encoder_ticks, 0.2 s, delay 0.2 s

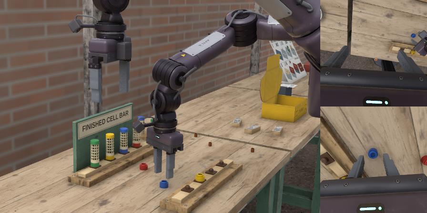R joints 90 -2 -117 66 -65 10 97, 514 27 47, 0 0 -100, 89 -46 0, 42. L joints 135 35 -134 86 -79 36 130, 539 281 322, 0 0 -100, 0 -100 0, 110. Torso joints 776. Base. Camera 0 1202 549, 40 -89 -24, -91 -42 2
3068,2029,720,2795,1307,2165,3155,42,3587,2451,521,3026,1153,2458,3527,110,776,0,0,2048

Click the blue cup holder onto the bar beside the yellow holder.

3068,2024,707,2795,1320,2169,3160,42,3587,2450,521,3024,1152,2460,3525,110,775,0,0,2048
